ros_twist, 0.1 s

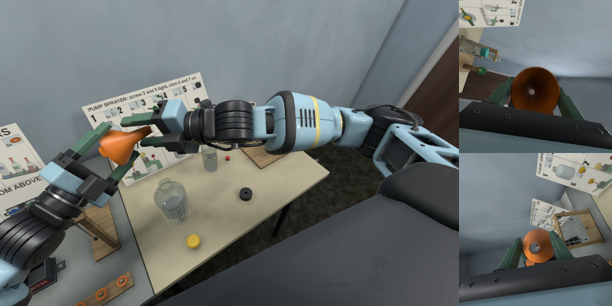R 510 15 1108, 52 83 -22, 2 -26 -97, 55. L 505 55 1097, 58 -78 21, 1 26 97, 80. Base. Head -24 47. Camera 145 -32 1386, 62 -28 -74, -41 -91 0

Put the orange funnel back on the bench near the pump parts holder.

right_twist: {linear: {x: -0.004, y: 0.003, z: 0.005}, angular: {x: -0.02, y: 0.01, z: -0.02}}
right_gripper: {position: 0.051}
left_twist: {linear: {x: 0.000, y: 0.000, z: 0.000}, angular: {x: 0.00, y: 0.00, z: 0.00}}
left_gripper: {position: 0.077}
cmd_vel: {linear: {x: 0.000, y: 0.000}, angular: {z: 0.00}}
head: {pan: 0.00, tilt: 0.00}
